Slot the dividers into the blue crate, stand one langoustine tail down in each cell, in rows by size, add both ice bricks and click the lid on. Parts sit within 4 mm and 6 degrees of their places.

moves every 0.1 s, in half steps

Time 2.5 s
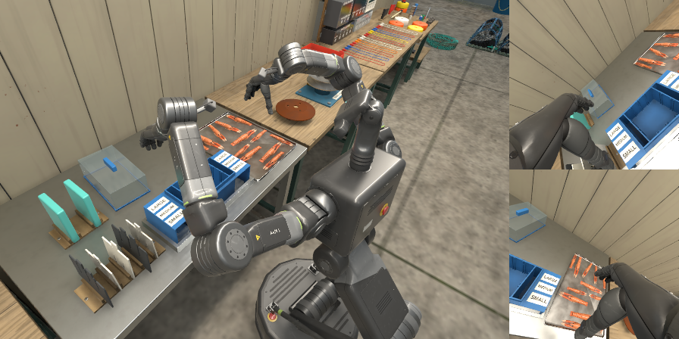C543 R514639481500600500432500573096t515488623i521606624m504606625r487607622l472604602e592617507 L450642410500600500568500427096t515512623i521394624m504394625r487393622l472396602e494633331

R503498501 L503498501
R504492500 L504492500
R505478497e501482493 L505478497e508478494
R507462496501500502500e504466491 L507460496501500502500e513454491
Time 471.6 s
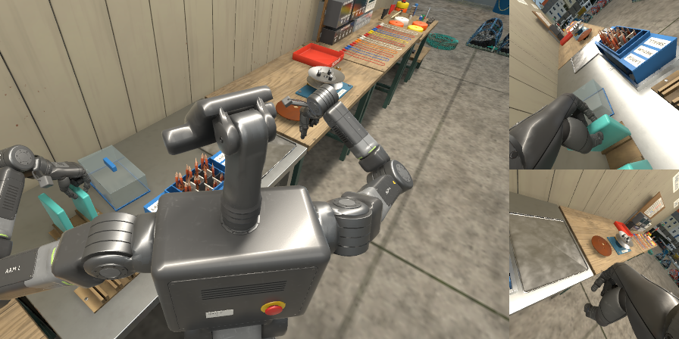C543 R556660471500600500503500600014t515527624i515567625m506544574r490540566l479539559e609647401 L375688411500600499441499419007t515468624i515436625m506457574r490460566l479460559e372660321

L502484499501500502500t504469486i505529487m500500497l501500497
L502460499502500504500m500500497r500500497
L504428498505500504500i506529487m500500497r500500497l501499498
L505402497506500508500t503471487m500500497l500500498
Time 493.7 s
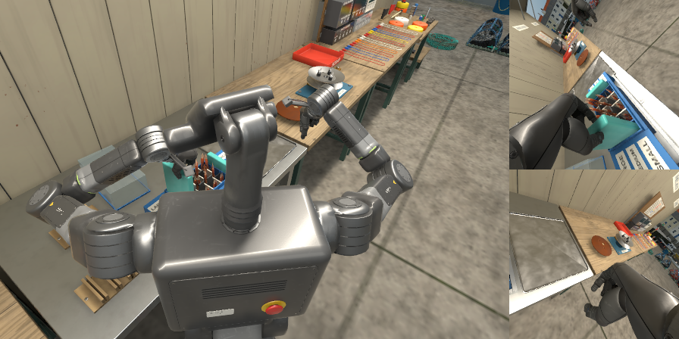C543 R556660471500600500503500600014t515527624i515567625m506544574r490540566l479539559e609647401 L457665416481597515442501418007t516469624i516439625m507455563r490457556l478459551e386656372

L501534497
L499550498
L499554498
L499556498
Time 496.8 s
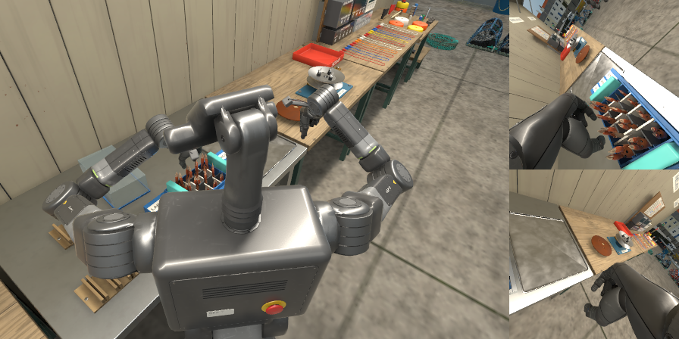C543 R556660472500600500503500600014t515527624i515567625m506544574r490540566l479539559e609647401 L458674443485598510442500418019t515477624i516429626m506456574r490459566l478461560e393659377

L500482601497500495500
L500484588497500495500
L499486568
L499490541
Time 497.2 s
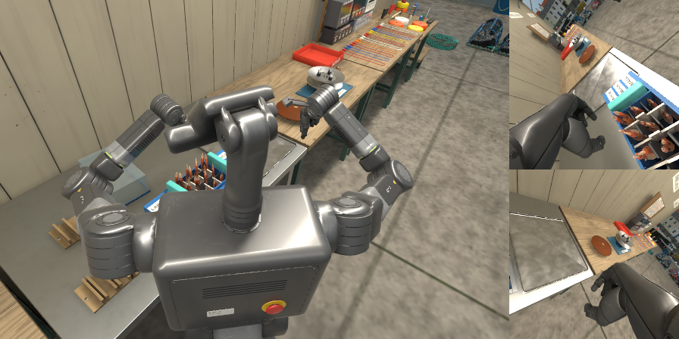C543 R556660471500600500503500600014t515527624i515567625m506544574r490540566l479539559e609647401 L458671461488599507442499418019t515477624i516429626m506456574r490459566l478461560e401655386

hold
L498498501
hold
hold
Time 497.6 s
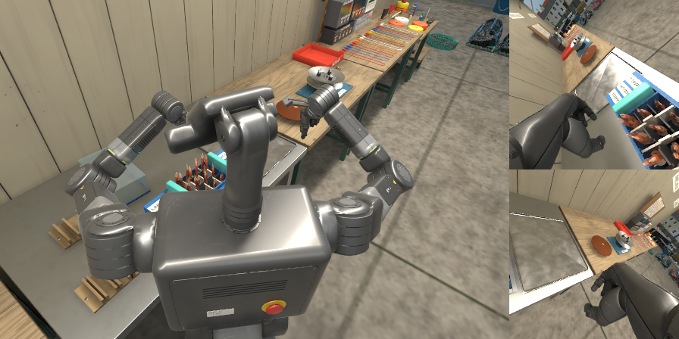C543 R556660471500600500503500600014t515527624i515567625m506544574r490540566l479539559e609647401 L458671463488599508442500418019t515477624i516429626m506456574r490459566l478461560e402655388

L473502496t500501500
L444506495499500498500
L410512492498502496500
L392514490497504495500
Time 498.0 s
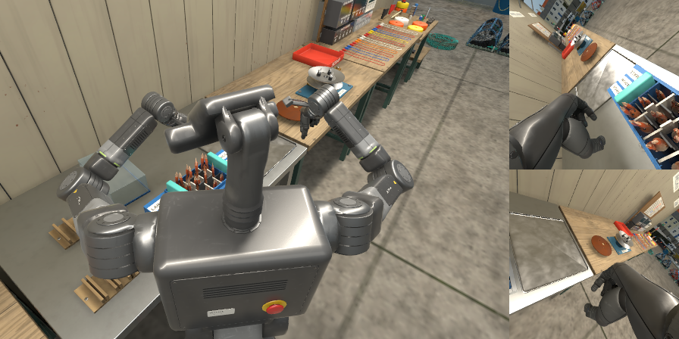C543 R556660471500600500503500600014t515527624i515567625m506544574r490540566l479539559e609647401 L449672463489599507442500419020t515477624i516429626m506456574r490459566l478461560e397655383

L382514488497506495500
L381514491497506495500
L383514490497506495500
L381514491495506496500
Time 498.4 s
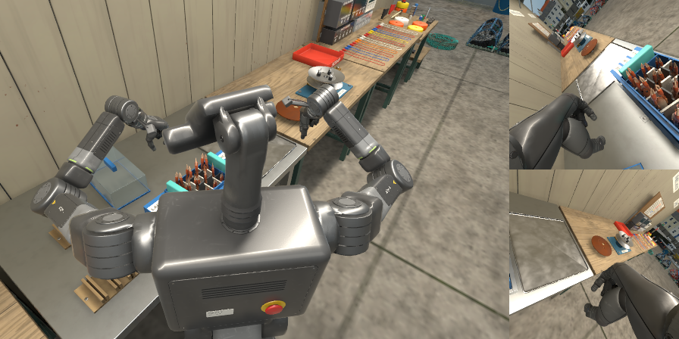C543 R556660471500600500503500600014t515527624i515567625m506544574r490540566l479539559e609647401 L425676461493600506438500421020t515478624i516429626m506456574r490459566l478461560e387655373

L381516491495506496500
L381516491495506496500
L383516490495506496500
L383514490497506495500
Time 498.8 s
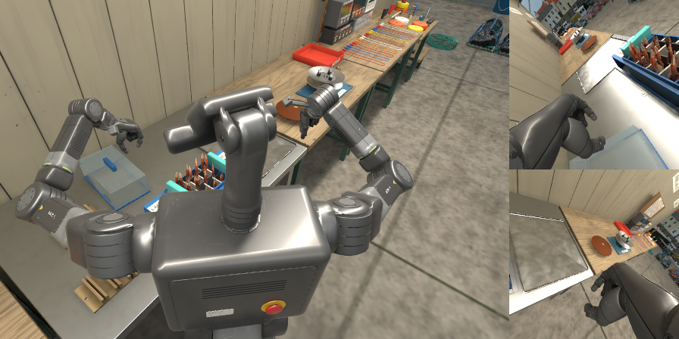C543 R556660471500600500503500600014t515527624i515567625m506544574r490540566l479539559e609647401 L401679460497600503435500424020t515478624i516429626m506456574r490459566l478461560e382653368

L387520490495506496500
L394526491496504497500
L430536495497504499500
L462542497
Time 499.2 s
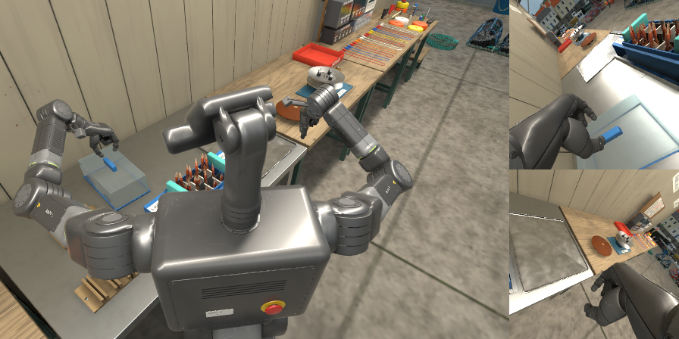C543 R556660471500600500503500600014t515527624i515567625m506544574r490540566l479539559e609647401 L380685458501600500433501426020t515478624i516429626m506456574r490459566l478461560e382650370

L489528497
hold
L501498497
hold
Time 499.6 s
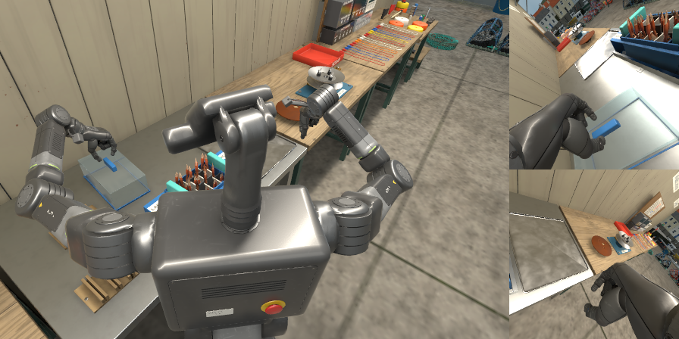C543 R556660471500600500503500600014t515527624i515567625m506544574r490540566l479539559e609647401 L378689458500600500432500426020t515478624i516429626m506456574r490459566l478461560e383651370

hold
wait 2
L504496500
hold
hold
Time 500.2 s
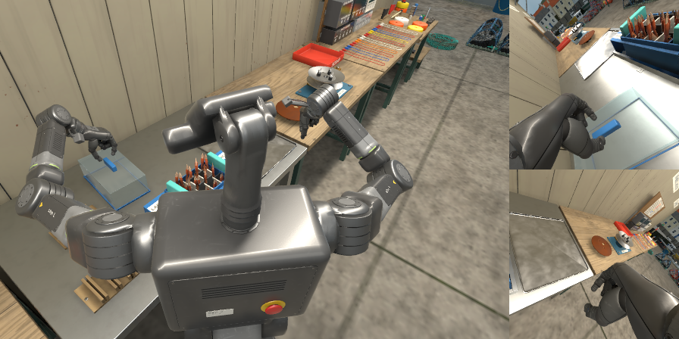C543 R556660471500600500503500600014t515527624i515567625m506544574r490540566l479539559e609647401 L379689458500600500432500426020t515478624i516429626m506456574r490459566l478461560e383651370

hold
L501520497
L501542497
L503554496
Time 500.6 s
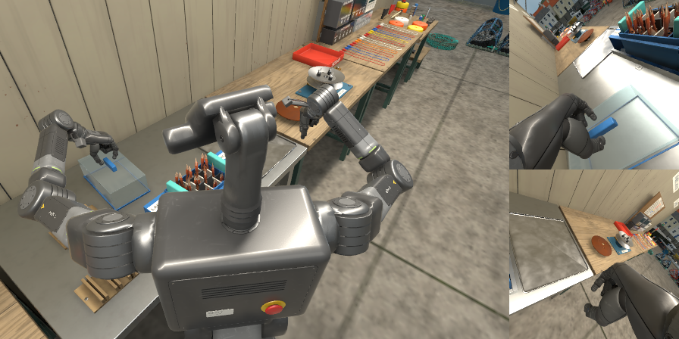C543 R556660471500600500503500600014t515527624i515567625m506544574r490540566l479539559e609647401 L379693458500600500432500426020t515478624i516429626m506456574r490459566l478461560e383653370

L503544496
L503526496
Le497498499
L502498499
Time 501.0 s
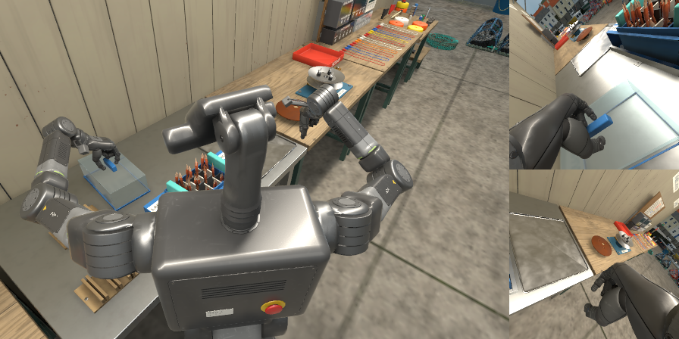C543 R556660471500600500503500600014t515527624i515567625m506544574r490540566l479539559e609647401 L379700458500600500432500426020t515478624i516429626m506456574r490459566l478461560e384655370

hold
hold
Lt500496500i500506499
hold
Lt500496500
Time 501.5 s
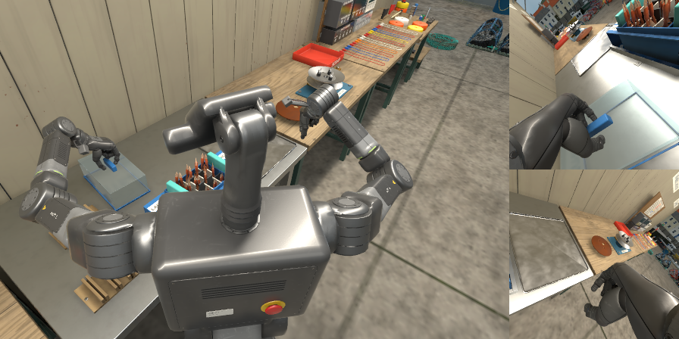C543 R556660471500600500503500600014t515527624i515567625m506544574r490540566l479539559e609647401 L379700458500600500432500426015t515475624i516433625m506456574r490459566l478461560e384655369

Lt500497500i500503500
Lt500497500i500503500
Lt500497500
Lt500496500i500503500
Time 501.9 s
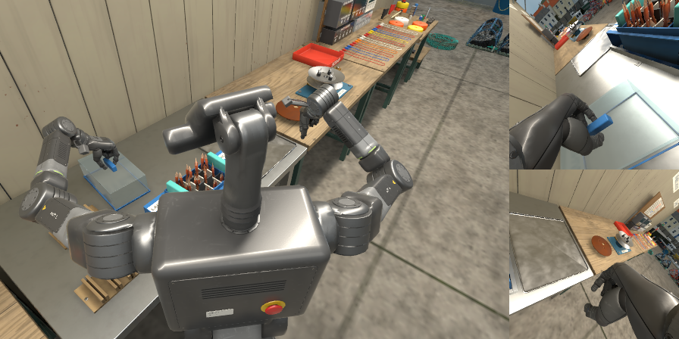C543 R556660471500600500503500600014t515527624i515567625m506544574r490540566l479539559e609647401 L379700458500600500432500426010t515471624i516436625m506456574r490459566l478461560e384655369

Lt500496500i500503500
Lt500496500
Lt500496500i500504500
Lt499496500i499499500
Lt499500500i500501500
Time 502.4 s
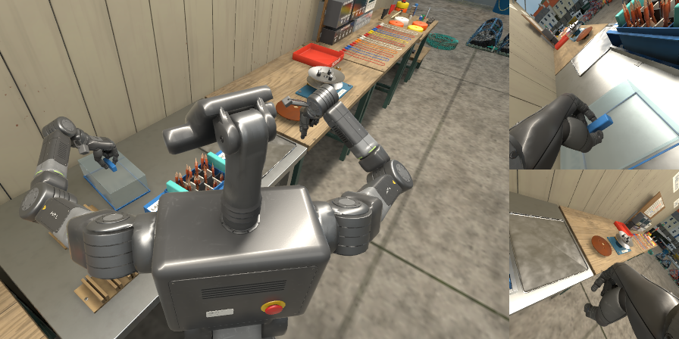C543 R556660471500600500503500600014t515527624i515567625m506544574r490540566l479539559e609647401 L379700458500600500432500426005t515467625i515438625m506456574r490459566l478461560e384655369

Lt501489496i502512496m500500499r500500499l500500498
Lt502478491i504524490m500500497r500500497l501500497
Lt504470486i506530485
Li506529486m500500497r500500497l501499497
L501484497m500500497r500500497
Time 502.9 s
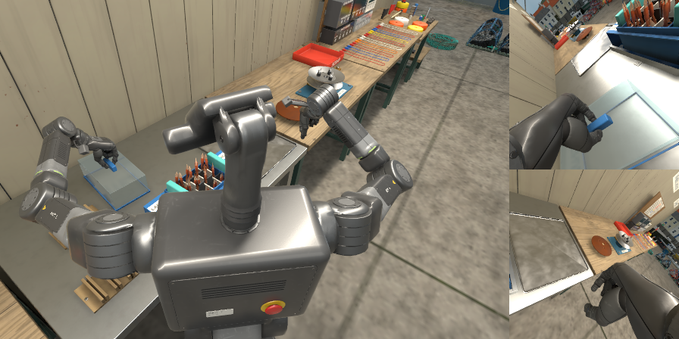C543 R556660471500600500503500600014t515527624i515567625m506544574r490540566l479539559e609647401 L379700458500600500432500426002t515465624i516440625m506456571r490459563l479460557e384655369

L501460497m500500497l500500498
L501430497m500500497r500500497l500500498
L502402499502502499500
L504388498500510500500m500500497r500499497l500499498
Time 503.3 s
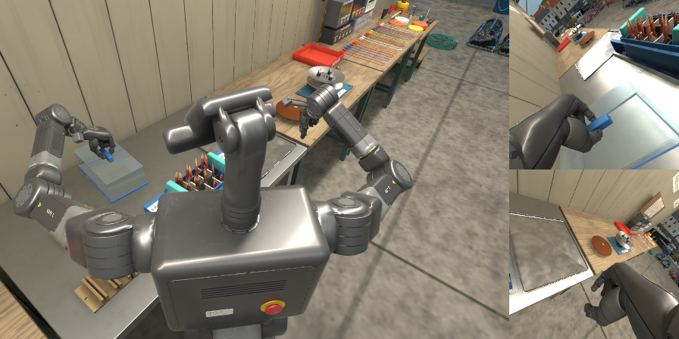C543 R555660471500600500503500600014t515527624i515567625m506544574r490540566l479539559e609647401 L379685458500600501431501427001t515464623i516440625m506456568r490459559l479460554e382651370

L503384496500522500500
L515392495500532500500t503472487m500500497r500499498l500499498
L534402492500538500500
L559420488500540500500m500500497r499499498l500499498
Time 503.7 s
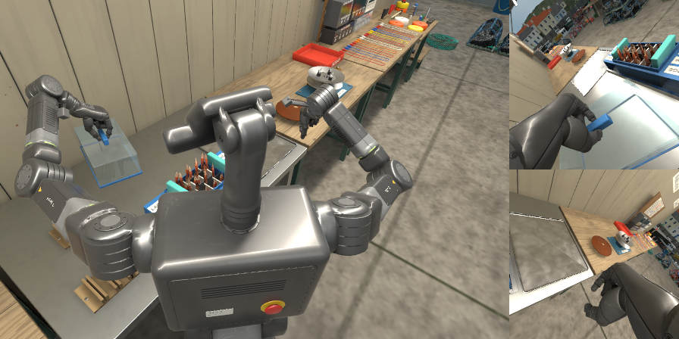C543 R556660471500600500503500600014t515527624i515567625m506544574r490540566l479539559e609647401 L383665457500600501417500445002t515464623i516440625m506456565r490458557l478459552e384640376

L580440481500538500500
L593454480500538500500
L598460477500538500500e513498516
L599462479500538500500e515494517
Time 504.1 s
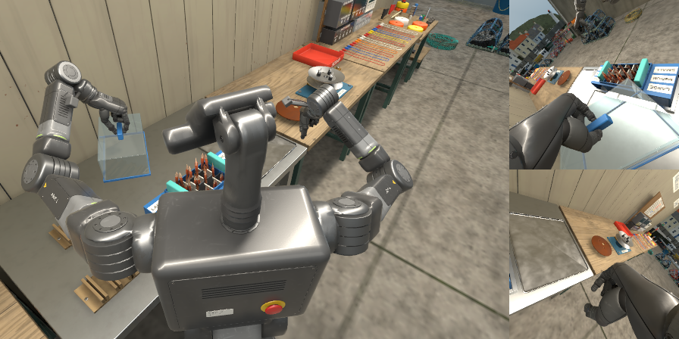C543 R556660471500600500503500600014t515527624i515567625m506544574r490540566l479539559e609647401 L402656453500600501405500469002t515464623i516440625m506456563r490458556l478458551e386639380

L598464477500538500500e516488523
L599462479499540498500e519480524
L599462479499540498500e518472522
L596462478500538500500e516460523
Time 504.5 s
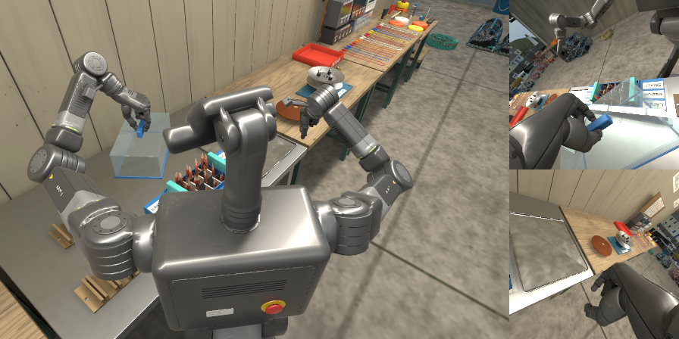C543 R556660471500600500503500600014t515527624i515567625m506544574r490540566l479539559e609647401 L422649449500600501400500496001t515464623i516440625m506456563r490458556l478458551e389635383

L598462477500538500500e523460527
L598462477499538498500e528460528
L598462477499538498500e537466533
L596462478500538500500e541464533
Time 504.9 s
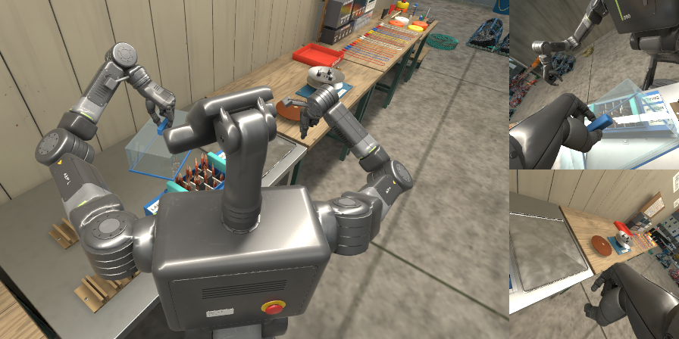C543 R556660471500600500503500600014t515527624i515567625m506544574r490540566l479539559e609647401 L442642445500600500403500523001t515464623i516440625m506456563r490458556l478458551e395627389

L595462479500538500500e548458536
L596466478500540500500e557460536
L598468477499538498500e557458532
L584500480499534498500e547474526
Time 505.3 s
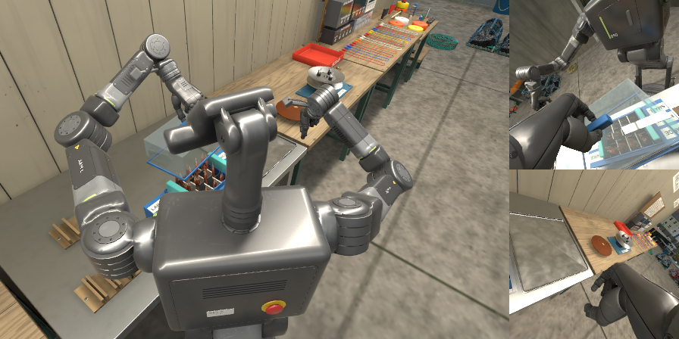C543 R556660471500600500503500600014t515527624i515567625m506544574r490540566l479539559e609648401 L462636441500600500413500549001t515464623i516440625m506456563r490458556l478458551e405619396

L555544485500528500500
L525574492500518500500
L505570497499508498500
L496542497
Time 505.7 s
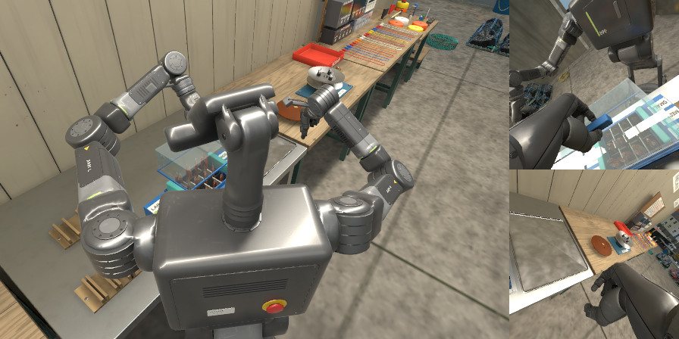C543 R556660472500600500503500600014t515527624i515567625m506544574r490540566l479539559e609647400 L467649440500600499419500559001t515464623i516440625m506456563r490458556l478458551e408624398

L496516497502500499500
hold
hold
hold
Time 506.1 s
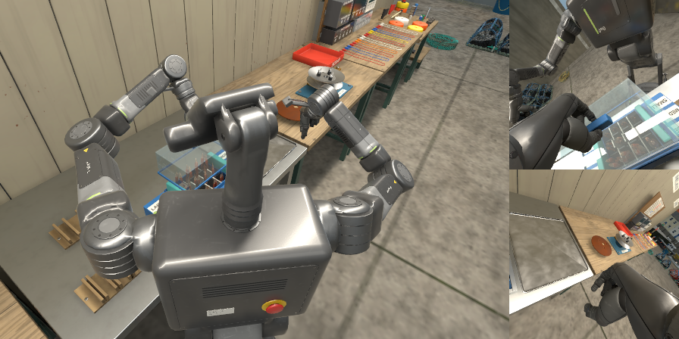C543 R556660471500600500503500600014t515527624i515567625m506544574r490540566l479539559e609647400 L467650440500600500419500558001t515464623i516440625m506456563r490458556l478458551e408625398

hold
hold
L495496496
L495498496
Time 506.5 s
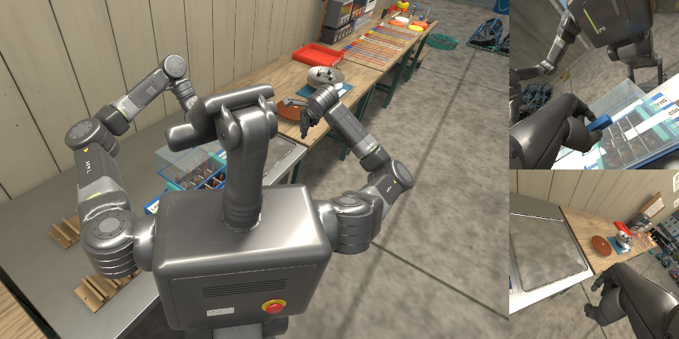C543 R556660471500600500503500600014t515527624i515567625m506544574r490540566l479539559e609647400 L467650440500600500419500558001t515464623i516440625m506456563r490458556l478458551e408625398

L495498496
hold
hold
L495510496498500496500
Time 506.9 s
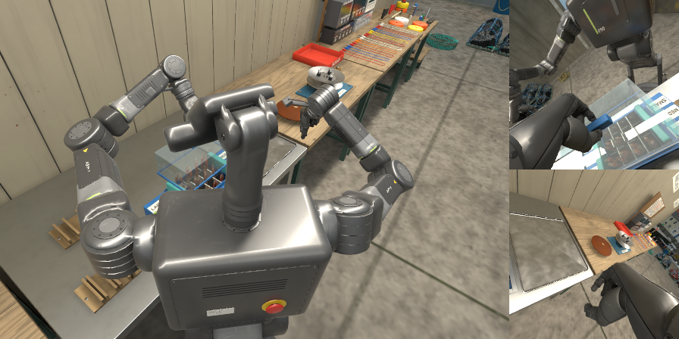C543 R556660471500600500503500600014t515527624i515567625m506544574r490540566l479539559e609647400 L466651440500600500419500558001t515464623i516440625m506456563r490458556l478458551e407625397

L495528496495500491500
L495552496
L498566496e492536493
L498564496e493526495
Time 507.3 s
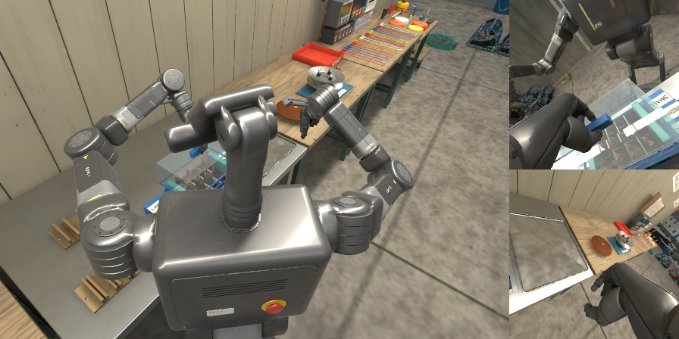C543 R556660471500600500503500600014t515527624i515567625m506544574r490540566l479539559e609647400 L466662440504600498419504558001t515464623i516440625m506456563r490458556l478458551e406631396

L498550496
L498526496
hold
L499498498
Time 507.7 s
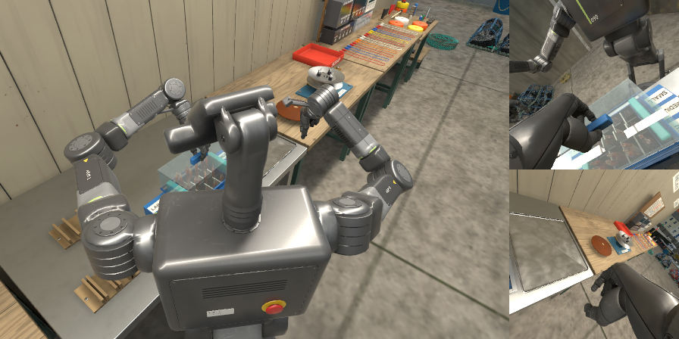C543 R556660471500600500503500600014t515527624i515567625m506544574r490540566l479539559e609647401 L466668440504600498419504558001t515464623i516440625m506456563r490458556l478458551e405635395

hold
hold
hold
hold
L500500496501500502500
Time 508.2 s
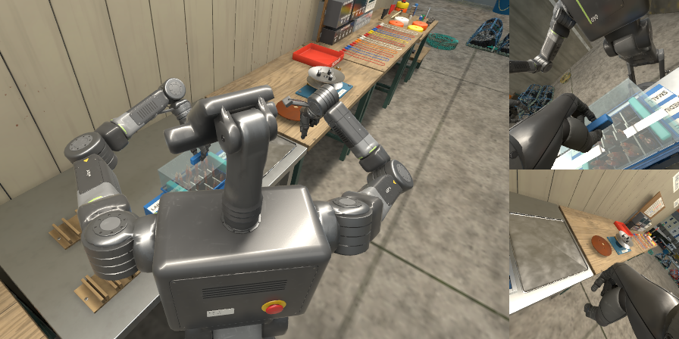C543 R556660471500600500503500600014t515527624i515567625m506544574r490540566l479539559e609647401 L466668440504600498419504558001t515464623i516440625m506456563r490458556l478458551e405635396

L501506497
L501508497500500504500
L501508497
L499508498
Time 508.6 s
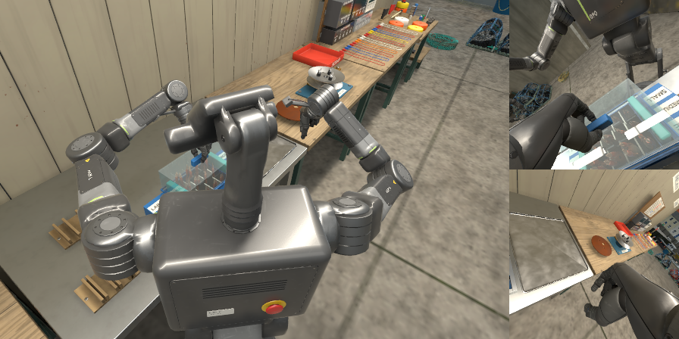C543 R556660471500600500503500600014t515527624i515567625m506544574r490540566l479539559e609647401 L467670440502600498419502558001t515464623i516440625m506456563r490458556l478458551e406635396

L498510496
L498510496
L498508496
L499508498
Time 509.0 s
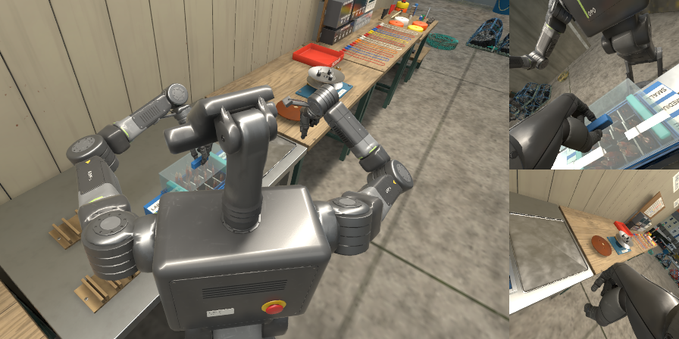C543 R556660471500600500503500600014t515527624i515567625m506544574r490540566l479539559e609647401 L467673440502600498419502558001t515464623i516440625m506456563r490458556l478458551e406636396

L499508498
L498506496
L498502496
hold
Lt505472487m500499500r500499500
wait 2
L498502496
L498506496
L498512496
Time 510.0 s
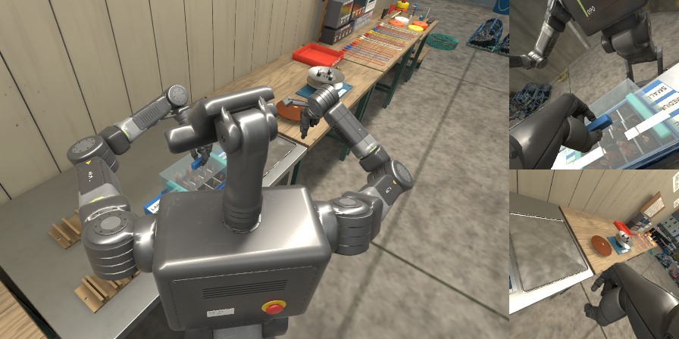C543 R556660471500600500503500600014t515527624i515567625m506544574r490540566l479539559e609647401 L467674440502600499419502558002t515464623i516440625m506455563r490457556l478458551e406637395

L498516496
L498520496
L498524496
L498528496
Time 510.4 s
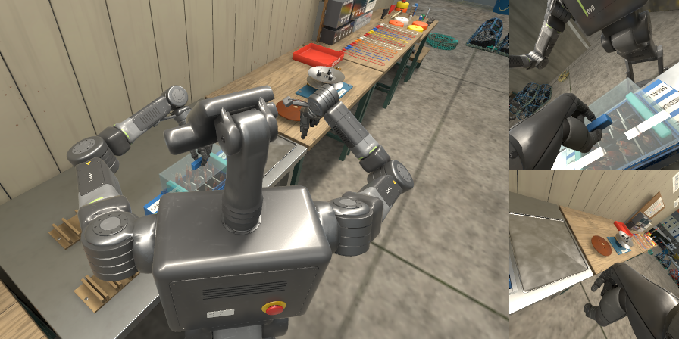C543 R556660471500600500503500600014t515527624i515567625m506544574r490540566l479539559e609647401 L467674440502600499419502558002t515464623i516440625m506455563r490457556l478458551e406638395

L498532496
L498536496
L497498499500500500500
L498498496
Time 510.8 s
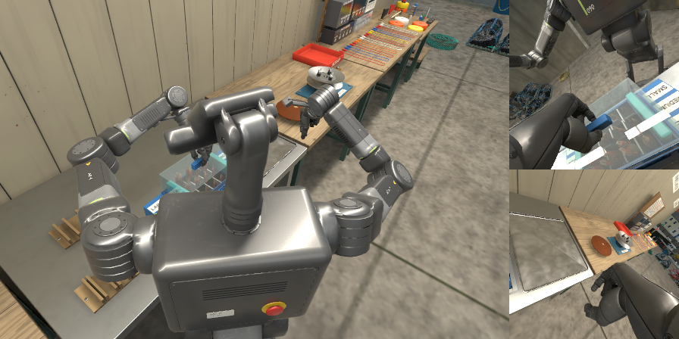C543 R556660471500600500503500600014t515527624i515567625m506544574r490540566l479539559e609647401 L467674440502600499419502558002t515465623i516440625m506455563r490457556l478458551e406638396

hold
R498496496 L498500496
hold
hold
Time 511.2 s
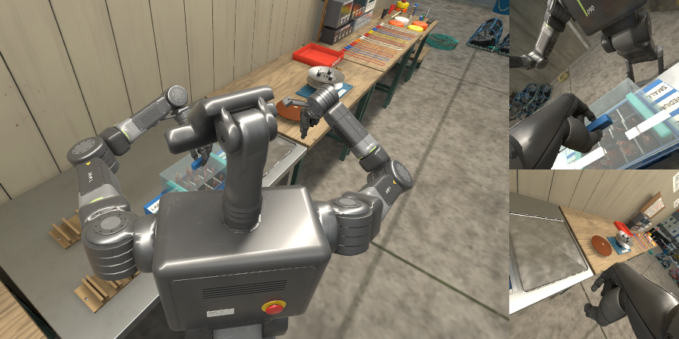C543 R556660471500600500503500600014t515527624i515567625m506544574r490540566l479539559e609647401 L467674440502600499419502558002t515465623i516440625m506455563r490457556l478458551e406638395

L498496496
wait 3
L498498496t503475490i505525489
Lt501489497i502511497
Lt500501500i500499500
Li500499500
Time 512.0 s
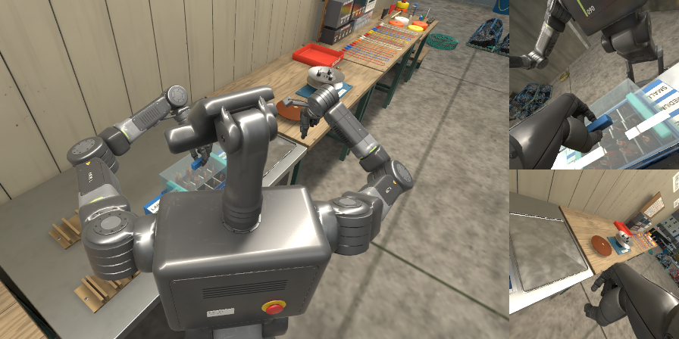C543 R556660471500600500503500600014t515527624i515567625m506544574r490540566l479539559e609647401 L467674440502600499419502558004t515466624i516439625m506455563r490457556l478458551e406638395

L499500498t501501500i500498500
Lt501501500i500498500
Lt501505500i500496500
Lt500511500i500491500m500499504r500501502l500501501
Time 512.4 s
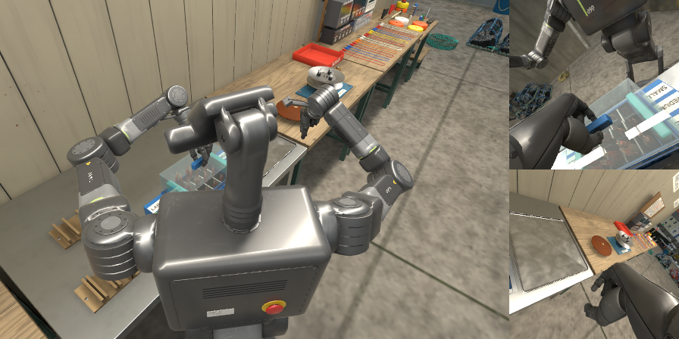C543 R556660471500600500503500600014t515527624i515567625m506544574r490540566l479539559e609647401 L467674440502600499419502558010t516470624i516435625m506455563r490457556l478458551e406638395

Li500493500m500500505r500502506l501502505
Li499495500m500502508r500501505l500502504
L498496496t500502500m500502507r500503505l501502506
L498480496m500502505r500502504
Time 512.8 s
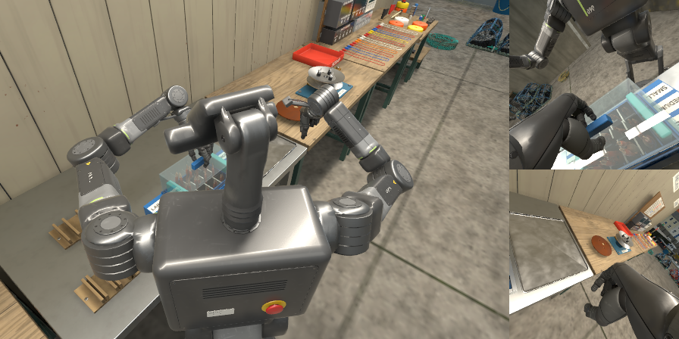C543 R556660471500600500503500600014t515527624i515567625m506544574r490540566l479539559e609647401 L467674440502600499419502558020t515478624i515429625m506457571r490460562l478461557e406638395

L498456496499500503500m500500502l501500504
L496428488m500500502
L495408478501500502500r500499501
L492406454503500501500r500499501e474460489
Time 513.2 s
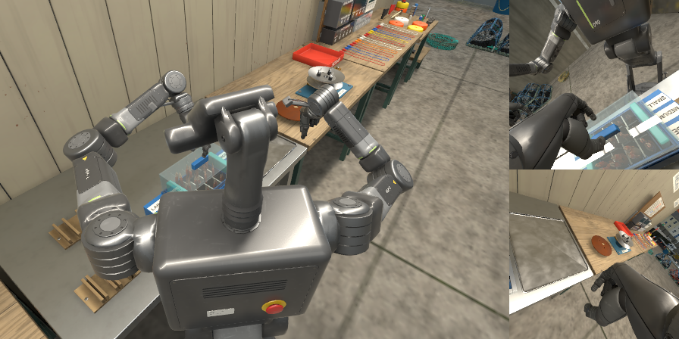C543 R556660471500600500503500600014t515527624i515567625m506544574r490540566l479539559e609647401 L466659437501600500419501558020t515478624i515428625m506457574r490460565l479461559e405632396

L489418434r500499501e463464481
L486438433501500502500
L488454446
L493476470
